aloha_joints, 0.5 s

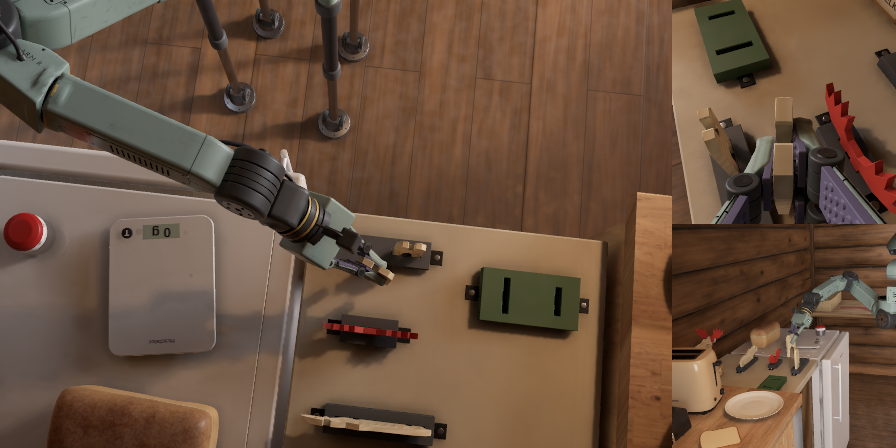R joints 36 116 -85 121 -72 36 10, 611 359 132, 15 69 -71, 98 -21 0, 8. Torso joints 618. Base. Camera 722 345 1084, -16 -5 -99, -28 96 -1
[0.636, 2.026, -1.479, 2.115, -1.258, 0.633, 0.181, 0.07, 0.618, 0.000, 0.000, 0.000]

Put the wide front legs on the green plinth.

[0.274, 2.089, -1.524, 2.073, -1.796, 0.891, 1.115, 0.00, 0.617, 0.000, 0.000, 0.000]
